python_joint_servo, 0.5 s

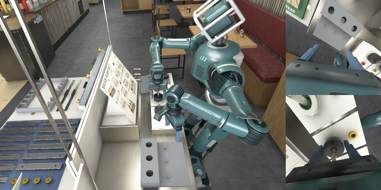R joints 94 9 -96 101 93 -84 -163, 368 41 156, 0 0 -100, -97 26 0, 67. L joints 111 91 -95 121 -82 104 -129, 323 411 251, 0 1 -100, 35 -94 -1, 90. Torso joints 425. Base. Camera 418 992 913, 4 -79 -61, -100 0 -6
right.servo_j([1.634, 0.156, -1.684, 1.768, 1.616, -1.459, -2.848])
right.gripper.move(0.067)
left.servo_j([1.935, 1.594, -1.653, 2.106, -1.436, 1.820, -2.259])
left.gripper.move(0.090)
torso.move(0.425)
base.move(0.000, 0.000, 0.000)

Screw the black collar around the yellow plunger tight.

right.servo_j([1.633, 0.156, -1.684, 1.768, 1.615, -1.460, -2.872])
right.gripper.move(0.027)
